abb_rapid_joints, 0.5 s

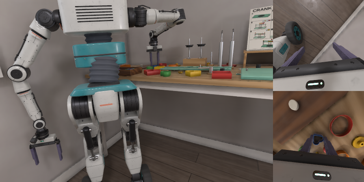R joints 103 73 -117 96 -88 75 27, 435 -444 847, 0 0 -100, -10 -100 0, 47. L joints -6 40 -77 49 12 -9 69, 41 401 361, 0 0 -100, 0 100 0, 128. Torso joints 343. Base. Camera -868 -26 988, 95 -17 -26, -20 -98 -7
T_ROB_R: MoveAbsJ [103.0,72.8,-117.2,95.7,-87.6,74.9,27.2], vmax, fine, tool0;
T_ROB_R: g_MoveTo 47.1;
T_ROB_L: MoveAbsJ [-6.4,40.0,-77.3,49.3,11.6,-9.1,68.9], vmax, fine, tool0;
T_ROB_L: g_MoveTo 128.0;
Set_torso [343.2];
Set_base [0.0,0.0,0.0];

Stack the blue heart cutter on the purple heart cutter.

T_ROB_R: MoveAbsJ [112.1,73.7,-116.2,102.5,-85.2,83.6,22.0], vmax, fine, tool0;
T_ROB_R: g_MoveTo 42.1;
T_ROB_L: MoveAbsJ [-6.3,39.8,-77.4,48.9,11.7,-8.9,68.9], vmax, fine, tool0;
Set_base [-0.1,0.1,0.0];
